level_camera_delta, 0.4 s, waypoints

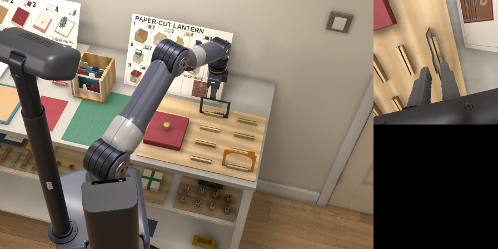R 184 1444 1431, 0 100 1, 23 -1 97, 16. Base. Camera 1583, 4 75 66, 100 -5 0

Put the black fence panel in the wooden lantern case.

R500521499 B500500500
